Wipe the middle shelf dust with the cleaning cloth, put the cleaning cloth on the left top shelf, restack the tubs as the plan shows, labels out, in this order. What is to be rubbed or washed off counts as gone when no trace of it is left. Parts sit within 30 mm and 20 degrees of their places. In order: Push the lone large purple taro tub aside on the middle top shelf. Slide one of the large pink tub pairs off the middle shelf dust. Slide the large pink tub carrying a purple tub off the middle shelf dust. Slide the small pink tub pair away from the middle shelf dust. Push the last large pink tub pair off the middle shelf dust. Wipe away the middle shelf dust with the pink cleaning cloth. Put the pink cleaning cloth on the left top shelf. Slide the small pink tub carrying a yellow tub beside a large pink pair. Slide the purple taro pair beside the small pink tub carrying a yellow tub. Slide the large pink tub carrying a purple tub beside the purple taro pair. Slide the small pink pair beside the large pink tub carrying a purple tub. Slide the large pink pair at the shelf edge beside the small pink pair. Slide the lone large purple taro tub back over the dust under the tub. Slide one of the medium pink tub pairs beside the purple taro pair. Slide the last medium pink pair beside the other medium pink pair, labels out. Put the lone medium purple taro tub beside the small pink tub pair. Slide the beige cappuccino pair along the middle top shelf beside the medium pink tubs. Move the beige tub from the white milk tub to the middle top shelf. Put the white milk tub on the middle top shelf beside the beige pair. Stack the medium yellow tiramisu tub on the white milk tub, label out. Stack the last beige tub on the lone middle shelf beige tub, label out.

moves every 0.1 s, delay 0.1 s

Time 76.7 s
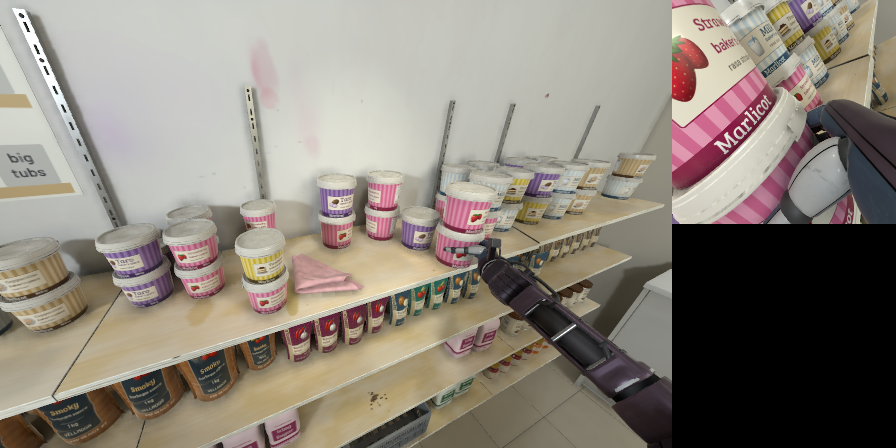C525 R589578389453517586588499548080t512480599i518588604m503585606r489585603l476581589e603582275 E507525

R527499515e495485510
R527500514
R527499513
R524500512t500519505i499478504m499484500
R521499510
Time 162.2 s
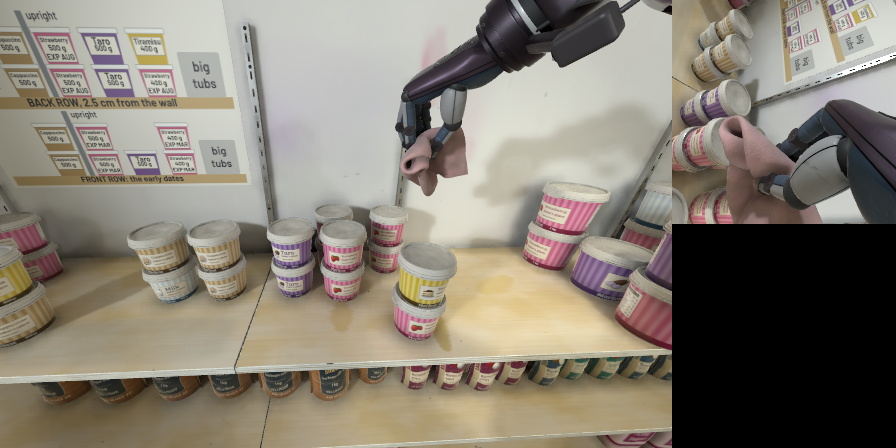C525 R530509329506591541412485546010t516523605i519546607m507547607r490537602l477540592e592510264 E507525

B482571523
B482571523
B482570522
B483567521
B485562520
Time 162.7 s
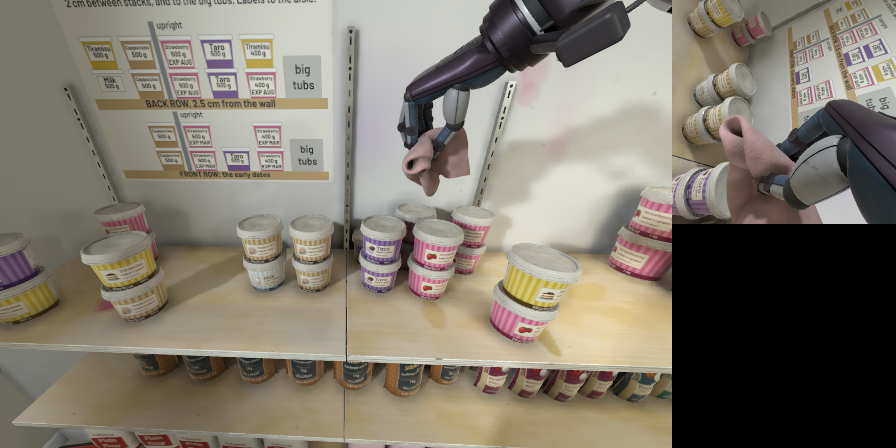C525 R531509329506591541412485546010t516523605i519547607m507547607r490537602l477540592e592510264 E507525

B486557519
B488549517
B489542514
B491536511
B494527508
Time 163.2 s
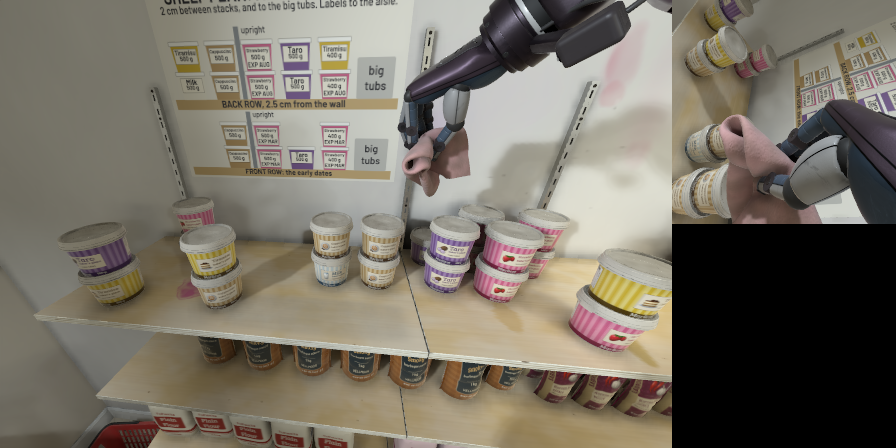C525 R531509329506591541412485546010t516524605i519547607m507546607r490537602l477540592e591510265 E507525

B496517506
B498508503
hold
hold
hold
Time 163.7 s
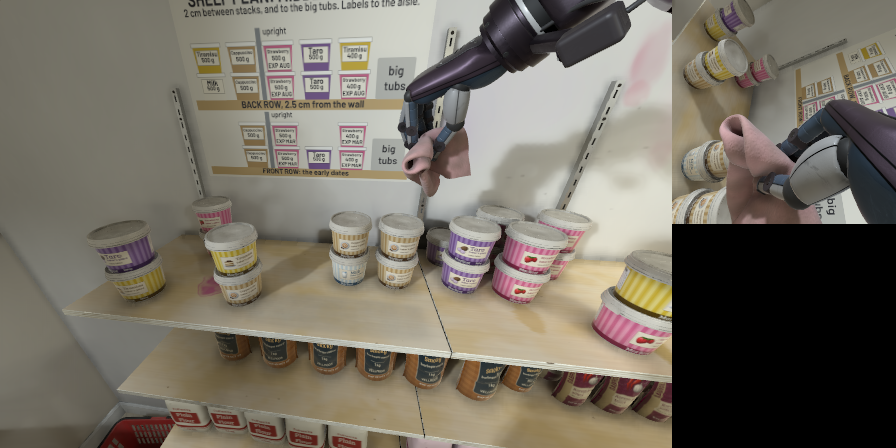C525 R531509329506591541412485546010t516524605i519547607m507546607r490536602l477540592e589510265 E507525

hold
hold
hold
hold
hold
